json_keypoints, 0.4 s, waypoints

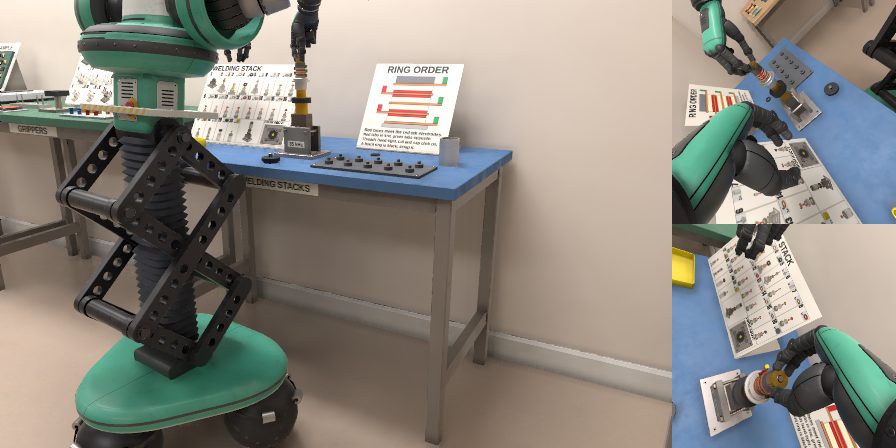R 470 -45 1041, 0 1 -100, 61 79 0, 17, tips 12 29 124, 24 60 125, 6 61 125, -10 43 56, -22 42 51. L 455 216 1041, 0 0 -100, 0 100 0, 36, tips 15 -21 124, 24 -73 126, 6 -72 125, -10 -40 66, -21 -39 60. Base. Camera -790 -1147 1049, 76 58 -30, 61 -79 -1
{"right": {"points": [470.7, -45.5, 1161.1, 459.1, -59.3, 1041.0, 481.5, -30.2, 1041.1], "thumb": [12.0, 28.7, 124.0], "index": [24.3, 59.7, 124.7], "middle": [5.7, 61.2, 125.0], "ring": [-10.0, 43.1, 56.1], "little": [-21.8, 41.8, 51.1]}, "left": {"points": [455.2, 215.7, 1160.5, 454.9, 243.8, 1040.6, 454.8, 187.7, 1040.5], "thumb": [14.7, -21.2, 124.3], "index": [23.6, -72.6, 125.9], "middle": [5.8, -72.0, 125.2], "ring": [-9.8, -40.3, 65.7], "little": [-21.1, -38.6, 59.6]}, "base": [0.0, 0.0, 0.000]}

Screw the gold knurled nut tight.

{"right": {"points": [471.7, -44.2, 1161.5, 459.0, -59.9, 1041.5, 484.0, -27.8, 1041.6], "thumb": [12.1, 26.2, 124.1], "index": [24.3, 61.9, 124.9], "middle": [5.9, 63.5, 125.3], "ring": [-10.1, 43.0, 55.9], "little": [-21.2, 41.0, 51.7]}, "left": {"points": [455.5, 215.4, 1160.2, 455.1, 243.5, 1040.2, 455.0, 187.4, 1040.2], "thumb": [14.6, -21.0, 124.3], "ring": [-9.9, -40.4, 65.6], "little": [-20.9, -38.6, 59.6]}, "base": [0.1, 0.5, 0.000]}
